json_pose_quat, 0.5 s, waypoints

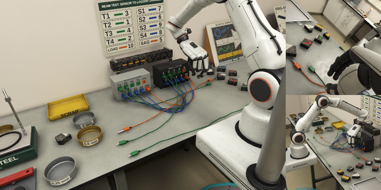R 551 -126 91, 1 -3 -100, -95 -30 0, 19, tips 21 46 177, 34 87 178, 9 87 178, -14 57 94, -30 56 84. Base. Camera -234 552 539, 80 -34 -49, -44 -90 -9
{"arm": {"position": [0.551, -0.126, 0.091], "rotation": [0.009, 0.807, -0.590, 0.013], "gripper": 0.019, "thumb": [0.021, 0.046, 0.177], "index": [0.034, 0.087, 0.178], "middle": [0.009, 0.087, 0.178], "ring": [-0.014, 0.057, 0.094], "little": [-0.030, 0.056, 0.084]}, "base": [0.000, 0.000, 0.000]}

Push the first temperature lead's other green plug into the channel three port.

{"arm": {"position": [0.537, -0.148, 0.069], "rotation": [0.013, 0.722, -0.692, 0.012], "gripper": 0.020, "thumb": [0.021, 0.046, 0.176], "index": [0.034, 0.087, 0.179], "middle": [0.009, 0.086, 0.178]}}
